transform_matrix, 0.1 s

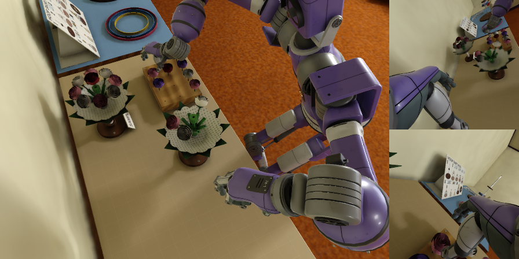R 571 -306 139, 17 -21 -96, 59 -76 27, 66, tips 15 6 124, 24 87 126, 7 87 125, -10 40 66. L 395 436 423, 0 0 -100, -77 64 0, 80, tips 15 1 124, 24 -94 125, 6 -94 125, -10 -40 66. Base. Camera 531 625 984, -9 -55 -83, -99 15 0
right matrix: 0.788 0.591 0.171 0.571 0.615 -0.759 -0.215 -0.306 0.003 0.275 -0.962 0.139; gripper: 0.066; thumb: 0.015 0.006 0.124; index: 0.024 0.087 0.126; middle: 0.007 0.087 0.125; ring: -0.010 0.040 0.066
left matrix: -0.637 -0.771 0.002 0.395 -0.771 0.637 0.002 0.436 -0.003 0.000 -1.000 0.423; gripper: 0.080; thumb: 0.015 0.001 0.124; index: 0.024 -0.094 0.125; middle: 0.006 -0.094 0.125; ring: -0.010 -0.040 0.066
base: 0.000 0.000 0.000

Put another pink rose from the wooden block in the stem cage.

right matrix: 0.783 0.597 0.173 0.573 0.622 -0.753 -0.213 -0.306 0.003 0.275 -0.962 0.127; gripper: 0.060; thumb: 0.015 0.010 0.124; index: 0.024 0.084 0.126; middle: 0.007 0.083 0.125; ring: -0.010 0.040 0.065
left matrix: -0.638 -0.770 0.002 0.395 -0.770 0.638 0.003 0.435 -0.003 0.001 -1.000 0.423; index: 0.023 -0.094 0.126
